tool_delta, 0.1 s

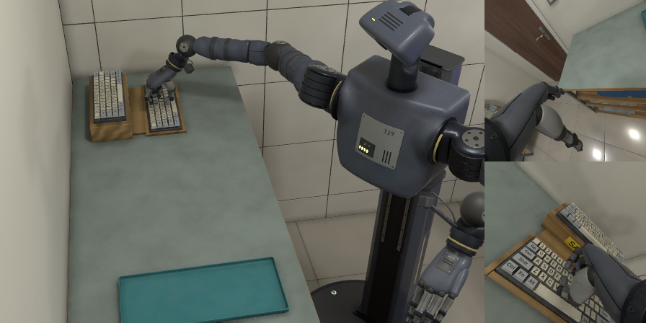R -268 1241 1951, 0 100 0, -96 0 -29, 6, tips 18 32 106, 18 62 108, 6 43 73, -10 41 64, -22 40 58. L 380 1061 922, 0 100 0, 68 0 74, 96, tips 15 12 123, 21 -106 124, 4 -106 125, -13 -107 122, -28 -104 102. Base. Camera 1284, 0 61 80, 100 -1 0

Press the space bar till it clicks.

R482458489500500486501t500500500i500500500m500500501r500500501l500500501 L500501500
